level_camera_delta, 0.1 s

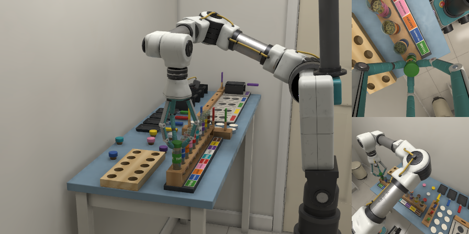R 2 477 1303, -1 100 2, 26 2 -97, 24, tips 0 -16 197, 16 11 198, -17 11 199. Base. Camera 1467, 0 29 96, 100 0 0

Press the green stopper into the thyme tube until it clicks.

R500512500498500500524t500534485i451473470m550471468 B500500500
